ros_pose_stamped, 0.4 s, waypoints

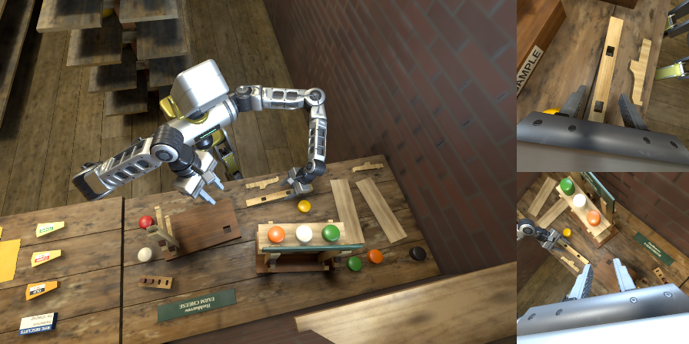R 412 -138 463, 39 20 -90, 46 -89 1, 38. L 437 168 65, -18 -45 -88, -93 37 0, 60. Base. Camera 667 -215 1119, -32 29 -90, 61 79 4
right_pose: {position: {x: 0.4118, y: -0.1381, z: 0.4628}, orientation: {x: -0.946, y: -0.233, z: -0.220, w: 0.051}}
right_gripper: {position: 0.0380}
left_pose: {position: {x: 0.4372, y: 0.1679, z: 0.0655}, orientation: {x: 0.545, y: -0.801, z: 0.139, w: 0.205}}
left_gripper: {position: 0.0597}
base: {forward: 0.0000, left: 0.0000, turn_left: 0.000}

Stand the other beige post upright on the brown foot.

right_pose: {position: {x: 0.4120, y: -0.1380, z: 0.4627}, orientation: {x: -0.946, y: -0.233, z: -0.220, w: 0.051}}
left_pose: {position: {x: 0.4282, y: 0.1438, z: 0.0185}, orientation: {x: 0.544, y: -0.802, z: 0.139, w: 0.204}}
base: {forward: -0.0002, left: 0.0000, turn_left: 0.000}
